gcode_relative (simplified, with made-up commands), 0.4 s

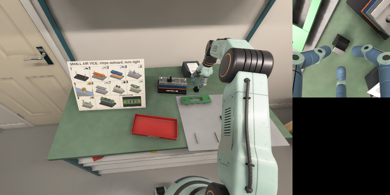R 622 -204 77, -1 0 -100, 100 -1 -1, 41, tips 0 -28 147, 25 15 146, -24 14 147. Base. Head -5 52. Camera 44 203 700, 61 -5 -79, -9 -100 0

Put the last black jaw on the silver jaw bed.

G91 G1 X0.0 Y0.0 Z-14.1 A0.0 B0.0 C0.0 S40.7
